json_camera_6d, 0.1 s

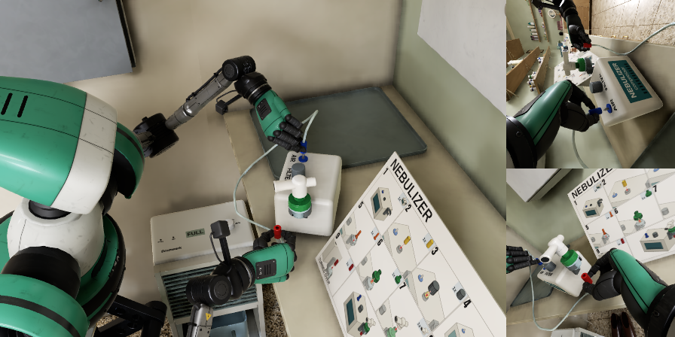R 49 133 1032, 10 -30 95, 99 2 -10, 2, tips 15 34 124, 16 59 125, 7 45 63, -10 43 56, -22 42 51. L 107 -55 1166, 79 49 38, 4 -65 76, 3, tips 17 -34 125, 16 -58 126, 6 -45 63, -10 -43 56, -22 -42 51. Base. Camera 867, -7 -77 -64
{"right": {"position": [0.049, 0.133, 1.032], "rotation": [-0.012, -0.952, -0.305, 0.995, 0.020, -0.101], "gripper": 0.002, "thumb": [0.015, 0.034, 0.124], "index": [0.016, 0.059, 0.125], "middle": [0.007, 0.045, 0.063], "ring": [-0.010, 0.043, 0.056], "little": [-0.022, 0.042, 0.051]}, "left": {"position": [0.107, -0.055, 1.166], "rotation": [-0.618, 0.579, 0.532, 0.040, -0.653, 0.756], "gripper": 0.003, "thumb": [0.017, -0.034, 0.125], "index": [0.016, -0.058, 0.126], "middle": [0.006, -0.045, 0.063], "ring": [-0.010, -0.043, 0.056], "little": [-0.022, -0.042, 0.051]}, "base": [0.000, 0.000, 0.000]}

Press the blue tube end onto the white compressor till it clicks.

{"right": {"position": [0.049, 0.133, 1.032], "rotation": [-0.012, -0.952, -0.304, 0.995, 0.020, -0.102], "gripper": 0.000, "thumb": [0.016, 0.048, 0.120], "index": [0.018, 0.045, 0.119], "middle": [0.007, 0.045, 0.063], "ring": [-0.010, 0.043, 0.056], "little": [-0.021, 0.042, 0.051]}, "left": {"position": [0.108, -0.048, 1.173], "rotation": [-0.605, 0.583, 0.543, 0.038, -0.659, 0.751], "gripper": 0.000, "thumb": [0.017, -0.044, 0.121], "index": [0.018, -0.047, 0.122], "middle": [0.006, -0.045, 0.063], "ring": [-0.010, -0.043, 0.056], "little": [-0.021, -0.042, 0.051]}, "base": [0.000, 0.000, 0.000]}
